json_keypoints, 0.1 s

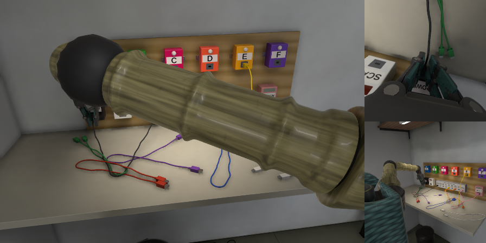R 797 -862 92, 6 -32 -95, 98 19 0, 13. Base. Camera 386 39 527, 6 -89 -44, -100 -6 -3
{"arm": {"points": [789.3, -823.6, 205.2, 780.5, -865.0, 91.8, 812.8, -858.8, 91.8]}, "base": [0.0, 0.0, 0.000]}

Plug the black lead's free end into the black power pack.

{"arm": {"points": [788.9, -822.2, 206.2, 786.7, -863.4, 93.1, 806.4, -859.7, 93.1]}, "base": [0.1, 0.0, 0.000]}
